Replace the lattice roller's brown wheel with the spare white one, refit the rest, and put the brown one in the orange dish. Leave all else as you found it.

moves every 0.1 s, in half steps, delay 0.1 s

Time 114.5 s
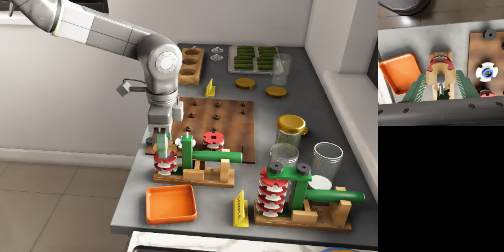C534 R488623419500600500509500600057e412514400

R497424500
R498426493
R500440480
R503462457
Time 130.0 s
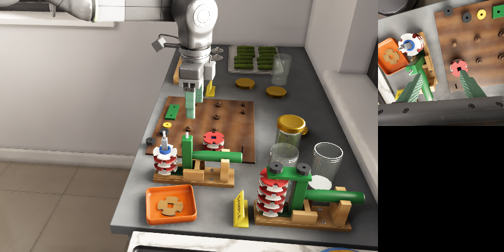C534 R510610438500600499527501596070e427531412

R540590536501516498500
R524594521501514498500
R510572510501514498500
R502542504501514498500
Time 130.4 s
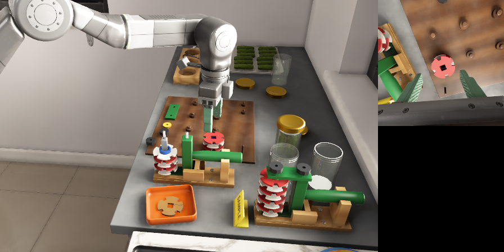C534 R519629446500600500538500593070e435545417

R498518499
R497508498500502500500
hold
hold
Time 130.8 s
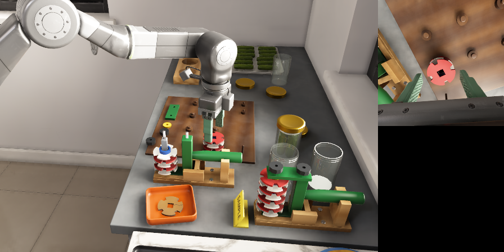C534 R519633446500600500543500591070e435546418

hold
R497506500
R497518500
R497536500
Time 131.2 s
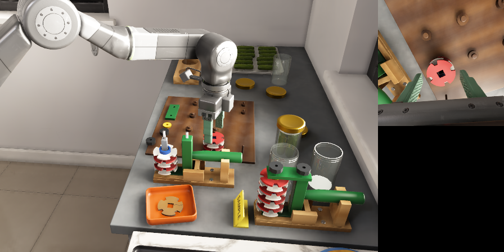C534 R519636446500600500542500591070e436547418

R498544499
R498538499
R497524500
R497508500
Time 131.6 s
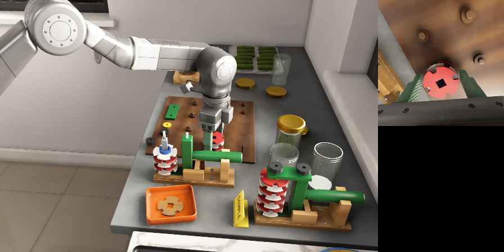C534 R519644446500600500542500591070e437550419

hold
R498498499
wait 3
R497498500500500500482
hold
hold
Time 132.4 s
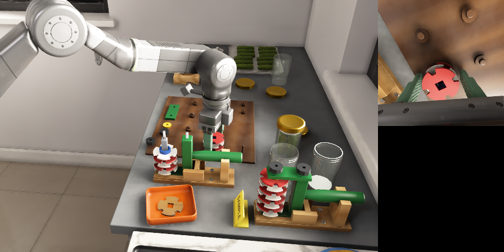C534 R519644446500600500542500591070e438550419

hold
hold
hold
R497492498
R497480498
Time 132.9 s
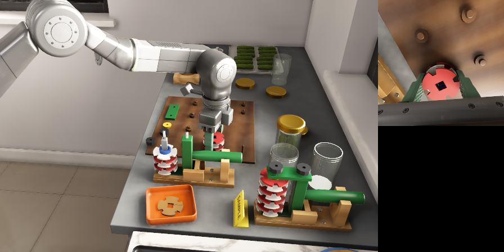C534 R519644446500600500542500591057e437550419

R497464500501500498490
R497446500
R492428497
R487412490
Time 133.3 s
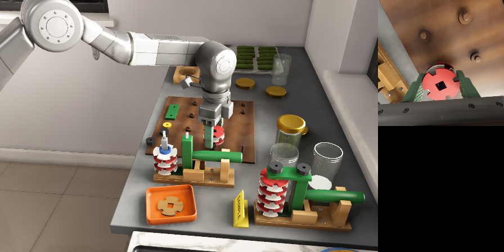C534 R519636446500600501542499591057e435545417

R481404483
R473408476
R462418468
R451430459
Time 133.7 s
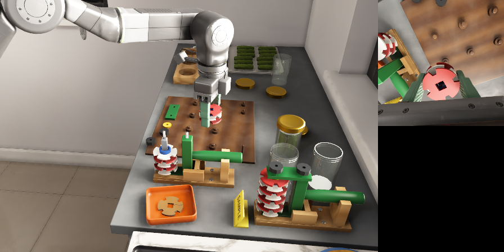C534 R514616442501600501542499591057e427532412

R439444451
R430460443
R428478439
R428492439499500502500
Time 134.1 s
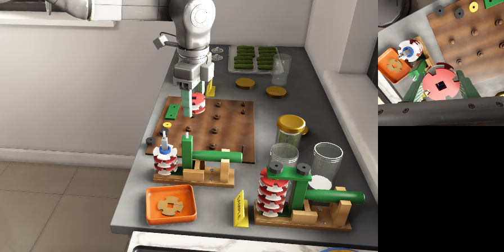C534 R501606430501600501542499591057e415517403

R436506446
R449516458
R467520474
R483518487
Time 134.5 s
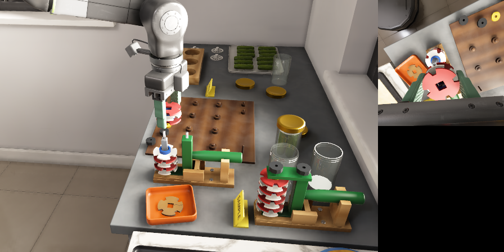C534 R489608420500600500542500591057e407510398

R494512495
R497506498
hold
hold
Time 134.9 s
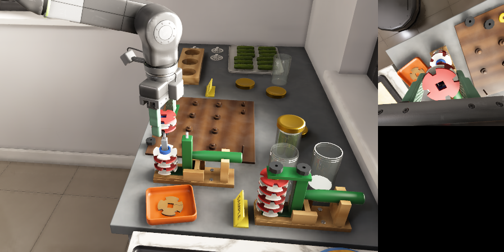C534 R488611419500600500542500591057e408511398

R497498500
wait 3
R497506500
R497518500
R497526500
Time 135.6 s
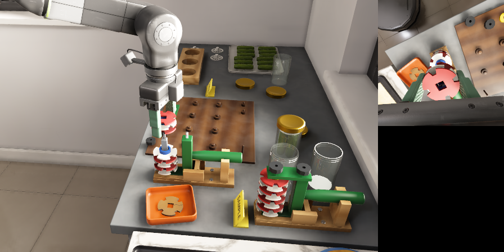C534 R488613419500600500542500591057e408511399

R498528499
R497522498
R496514499
hold
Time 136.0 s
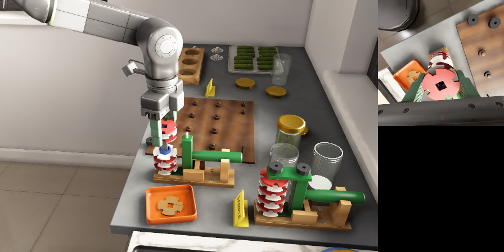C534 R488618419500600500542500591057e410513399

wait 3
R498498499
R498502499
R497506500
R497510500
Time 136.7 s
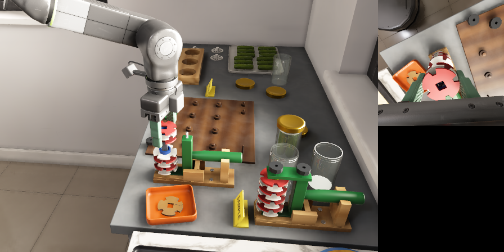C534 R488619419500600500542500591057e411513400

R497510500
R497510498
R497508498
R497508500
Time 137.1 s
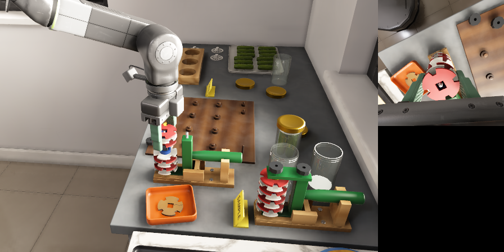C534 R488621419500600500542500591057e412514400

R497510500
R497510500
R498510499
R498510499
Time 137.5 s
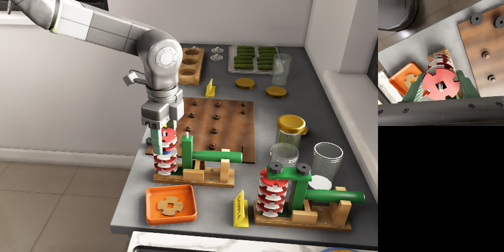C534 R488624419500600500542500591057e413515401

R497510500
R497508500
R497506500
hold
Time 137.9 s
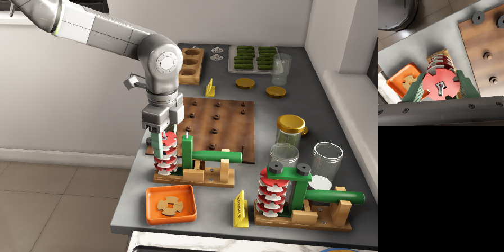C534 R488626419500600500542500591057e414515401

R497500498
hold
R497498500
hold
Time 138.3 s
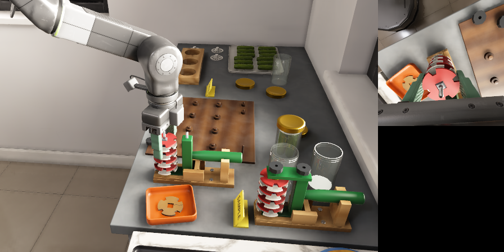C534 R488627419500600500542500591057e414515401

hold
hold
R499498502
hold
hold
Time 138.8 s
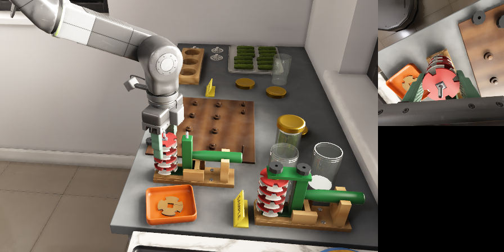C534 R488627419500600500542500591057e414516401

hold
R496498499500500500513
hold
hold
hold
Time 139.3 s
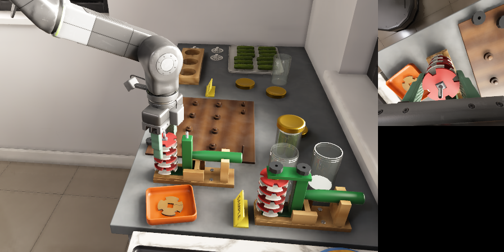C534 R488627419500600500542500591063e414515401

hold
hold
R498488499
R498468499
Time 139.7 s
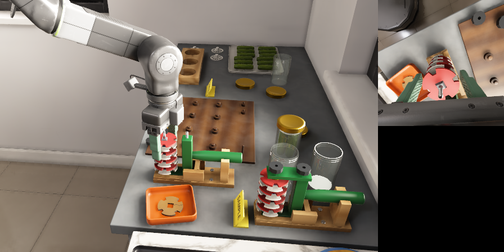C534 R488626419500600500542500591070e413515401

R497442500
R497420500
R497418510498488499500
R496438528500468500500
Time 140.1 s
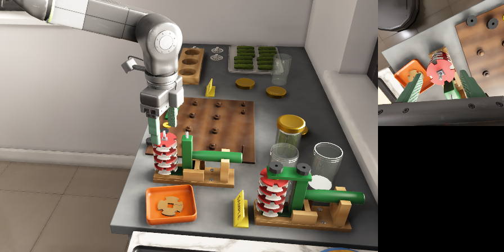C534 R488611420500600500539500592070e408511399

R495462559500454500500
R493478591500448500500
R491492614500446500467
R490506624500448500500
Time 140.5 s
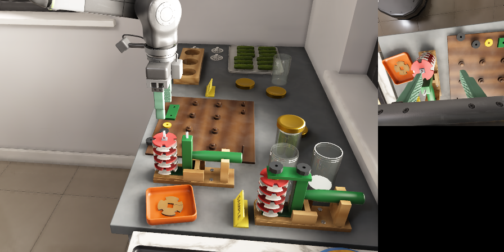C534 R487606438500600500503500600070e407513406

R492520622501448498500
R491536617503448500500
R491558604502448501500
R493582588500448500500
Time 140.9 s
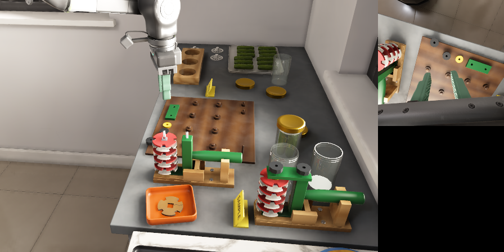C534 R486614464500600500464500593037e410522421

R494596566501448498500
R495604542503448500500
R497590520503448500500
R498560506500448500500
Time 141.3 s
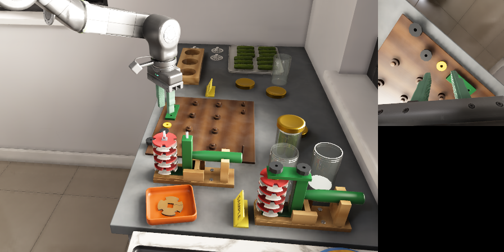C534 R485635474500600500430500572037e415533430

R497530500500460500500
R498514499
hold
R498498499501500498500
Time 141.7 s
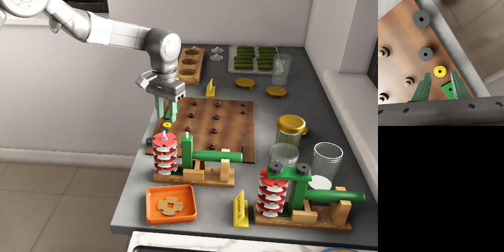C534 R485640475500600500419500558037e416536432

hold
R498498499500500500500
hold
hold
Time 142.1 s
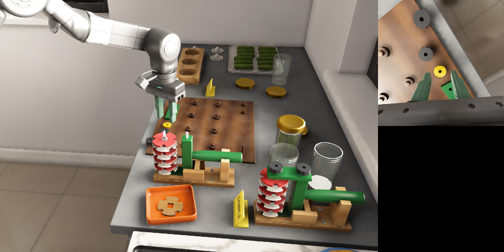C534 R485640475500600500418500558037e416535432

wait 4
R498506496
R498516496
R500522497
R498522499
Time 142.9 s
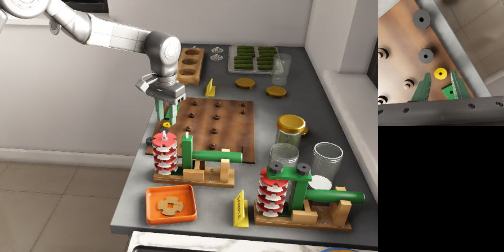C534 R485643474500600500418500558037e417537432

R498514499
hold
hold
R498498499500500500481
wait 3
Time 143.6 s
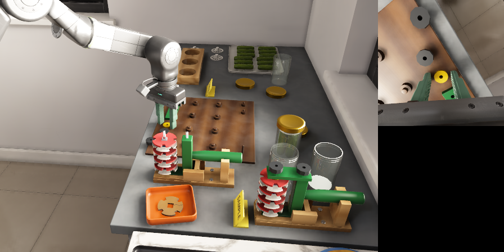C534 R485645474500600500418500558037e418538433

hold
hold
R498496499
R498480499
R498458499500502500490
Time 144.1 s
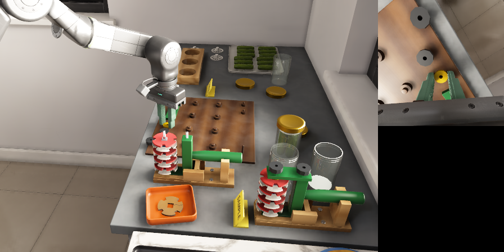C534 R485645474500600500418500558025e417537432

R498424496500516500500
R499396492500532500500
R499380479500538500500
R500378464500540500500
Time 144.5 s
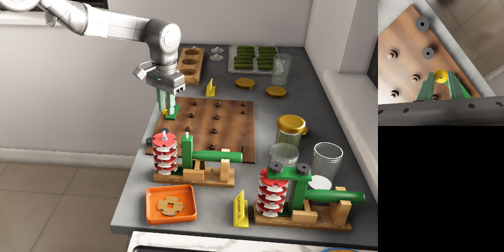C534 R485627473500600500429500570025e413528426

R502384446500540500500
R502398426500538500500
R503418404499538502500
R505438388497540500500
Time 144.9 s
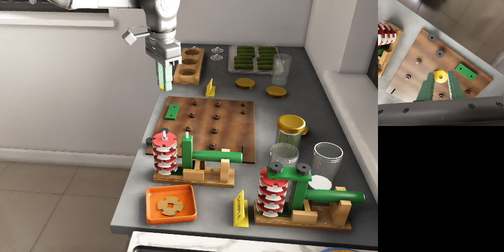C534 R486603459500600501452499588025e407517414

R506464378498540499500
R504482374500538500500
R503500378500538500500
R503512391498540499500
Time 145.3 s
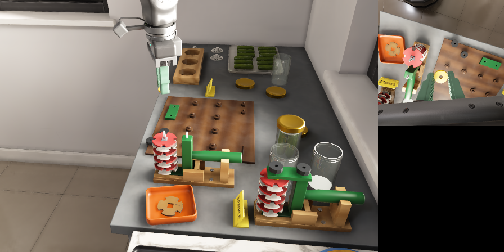C534 R487596433500600501481499598025e404509400

R502520428497540500500
R500522464499536502500
R498516486500522500500
R496506495
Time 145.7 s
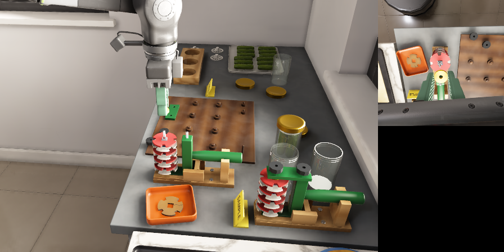C534 R488601419500600500508500600025e405509397

R497500500
hold
hold
hold
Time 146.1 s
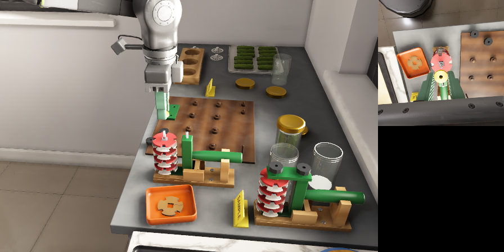C534 R488601419500600500510500600025e405509397

R497508500
R496520499
R496540499500502500500
R496552499
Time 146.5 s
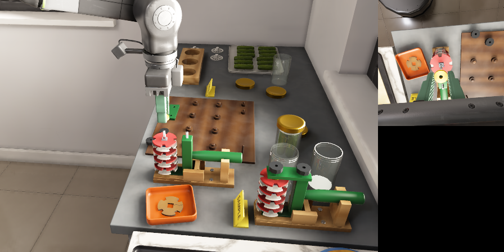C534 R488606419500600500510500599025e406510397

R497542500
R497520500
R497506500
hold
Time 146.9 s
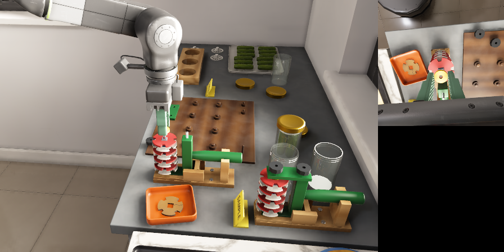C534 R488613419500600500510500599025e408511398

hold
hold
R496510499
R496520499
R498520499
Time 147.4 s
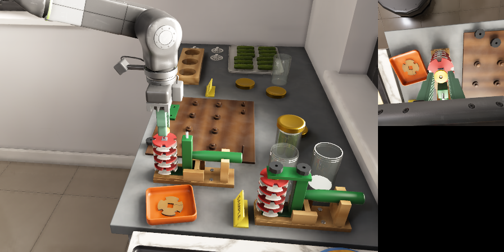C534 R488614419500600500510500599025e409512399

R498516499
hold
hold
R497498500
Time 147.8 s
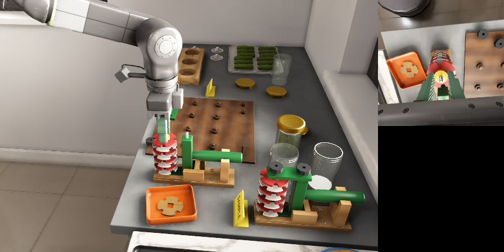C534 R488617419500600500510500599025e410512399

hold
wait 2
R498498499500500500512
hold
R497498500
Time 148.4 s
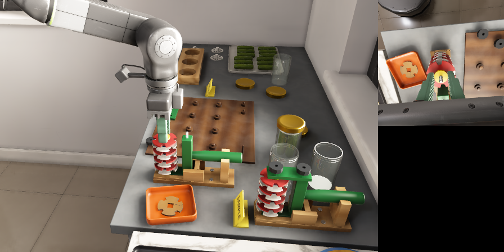C534 R488618419500600500510500599025e410513399

R496498499
hold
hold
R497484500
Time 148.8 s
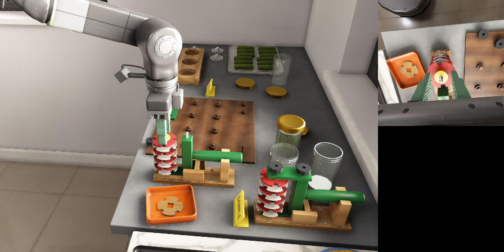C534 R488618419500600500510500599037e410512399

R497460500
R497446510498488499500
R498452529500468500500
R498466562500454500500
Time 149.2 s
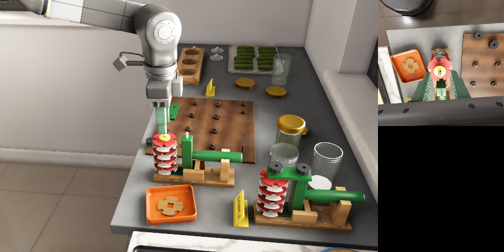C534 R488608422500600500499500600037e407511399

R500478596500450500500
R498488620500450500507
R498496627500450500500
R498504627501450498500
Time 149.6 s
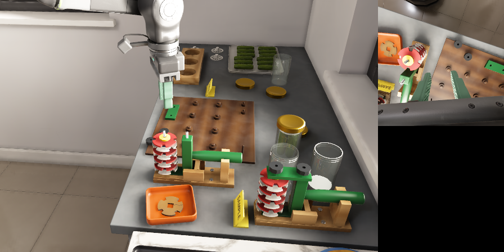C534 R488605446500600499462501593044e409516410

R499512626503450500500
R499524623502450501500
R498538620500450500500
R497556612501450498500
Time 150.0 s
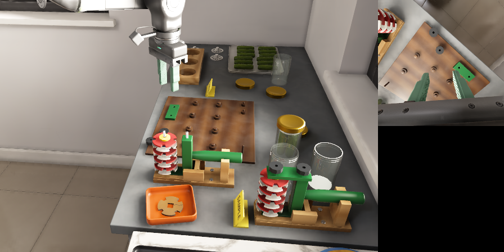C534 R488611473500600499430500572044e413528426

R497574599503450500500
R499590577503452500500
R500602553501452498500
R499590527501450498500
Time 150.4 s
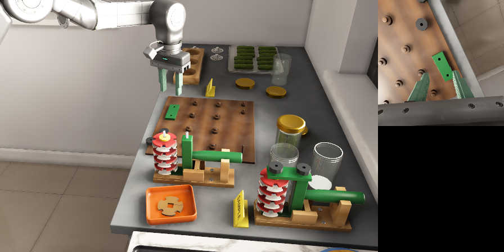C534 R488630491500600500409500541044e417543439

R499562512500450500500
R499532502500462500500
R498514499503482500500
hold
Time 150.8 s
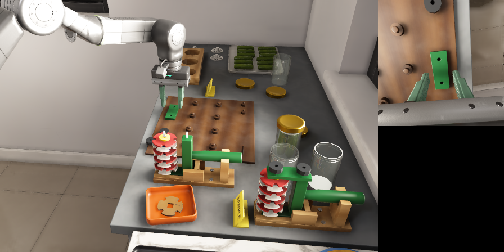C534 R488640493500600500401500515044e418548441

R500498497500500500500
hold
hold
hold
R497508498
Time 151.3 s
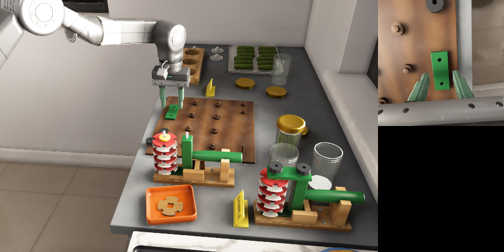C534 R488640493500600500401500514044e418548441

R497516498
R498522499
R498522499
R498514499
